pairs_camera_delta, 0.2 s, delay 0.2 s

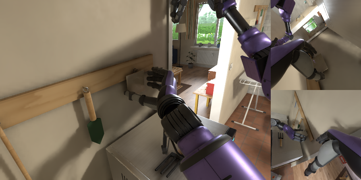R 294 -350 693, 9 90 42, -100 7 6, 168, tips 26 -19 216, 37 182 218, 7 183 219, -22 184 213, -49 181 180. L 25 -11 700, -70 -24 67, -71 35 -61, 125, tips 26 -6 218, 37 -158 220, 7 -157 219, -22 -158 213, -48 -161 189. Camera 501, -9 -90 -42

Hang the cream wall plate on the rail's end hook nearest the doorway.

L: position x=+11 y=+4 z=-11 grip=-1 thumb thumb_x=+1 thumb_y=+0 thumb_z=+0 index index_x=+0 index_y=-1 index_z=+0 middle middle_x=+0 middle_y=+0 middle_z=+0 ring ring_x=+0 ring_y=+0 ring_z=+0 little little_x=+0 little_y=+0 little_z=+0
